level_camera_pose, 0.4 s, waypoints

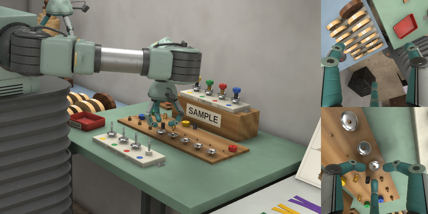R 24 517 1463, 0 100 0, -97 0 23, 43, tips 0 -30 133, 25 14 132, -25 15 133. L -344 298 1701, 0 100 0, 67 0 -75, 142, tips 0 82 147, 71 -41 147, -71 -41 147. Base. Camera 559, 1 30 95, 100 -4 0
R506629616500600500403500523043t500500500i500500500m500500500 L414575675500600500567500425142t500500500i500500500m500500500 B500500500

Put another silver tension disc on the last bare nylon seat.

R506636616500600500403500523042
